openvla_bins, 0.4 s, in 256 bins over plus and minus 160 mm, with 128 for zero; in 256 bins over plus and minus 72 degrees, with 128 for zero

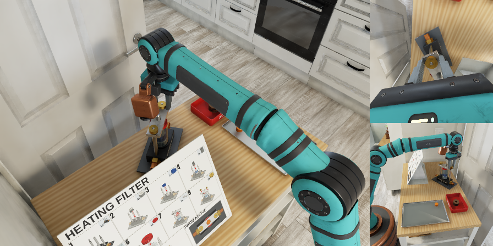R -76 -64 998, 0 66 75, 92 30 -27, 38. Camera 893, 0 -66 -75

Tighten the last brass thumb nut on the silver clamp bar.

128 128 128 128 128 128 0
